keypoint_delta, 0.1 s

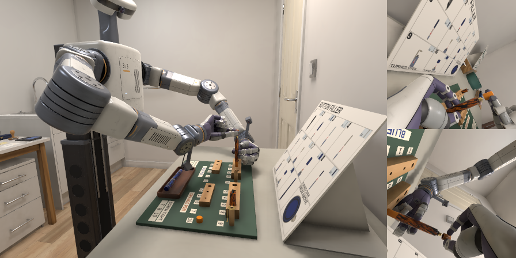R 139 157 761, 100 5 9, -8 -18 98, 1, tips 15 36 125, 16 58 126, 7 45 65, -10 42 57, -22 42 52. L 155 237 769, -72 -5 -69, -67 -18 72, 10, tips 15 -33 125, 24 -56 126, 6 -59 125, -10 -43 55, -22 -42 51. Base. Camera 1121, -1 18 98, 100 3 0

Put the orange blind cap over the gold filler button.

R500503501t500508498i501492498m500500500r500500500l500500500 L500500500507502493493498507t501490497i499505498m500503499r500501500l500500500 B500500500
